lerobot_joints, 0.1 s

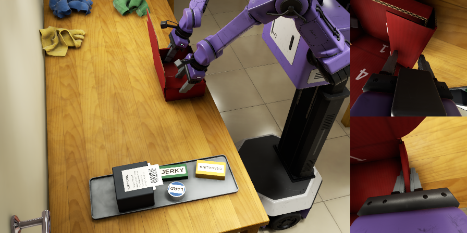R joints 82 67 85 124 -104 -81 -92, 509 -244 30, 49 -3 -87, 0 -100 3, 14. L joints 147 -9 29 110 -31 -11 -114, 503 -15 79, 39 -27 -88, 0 96 -29, 56. Torso joints 712. Base. Camera 772 1020 1028, -16 -67 -73, -97 23 0
{"right_j1.pos": 82.0, "right_j2.pos": 67.3, "right_j3.pos": 84.8, "right_j4.pos": 124.4, "right_j5.pos": -104.1, "right_j6.pos": -81.2, "right_j7.pos": -92.2, "right_grip.pos": 15, "left_j1.pos": 146.6, "left_j2.pos": -9.3, "left_j3.pos": 29.5, "left_j4.pos": 109.9, "left_j5.pos": -31.4, "left_j6.pos": -11.5, "left_j7.pos": -113.7, "left_grip.pos": 60, "t1.pos": 712.5, "forward.pos": 0.0, "left.pos": 0.0, "turn_left.pos": 0.0}

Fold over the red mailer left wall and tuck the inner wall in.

{"right_j1.pos": 81.7, "right_j2.pos": 67.2, "right_j3.pos": 84.4, "right_j4.pos": 124.9, "right_j5.pos": -106.5, "right_j6.pos": -81.7, "right_j7.pos": -91.1, "right_grip.pos": 9, "left_j1.pos": 145.2, "left_j2.pos": -7.9, "left_j3.pos": 30.6, "left_j4.pos": 109.6, "left_j5.pos": -41.5, "left_j6.pos": -13.5, "left_j7.pos": -104.2, "left_grip.pos": 59, "t1.pos": 711.5, "forward.pos": -0.1, "left.pos": 0.0, "turn_left.pos": 0.0}
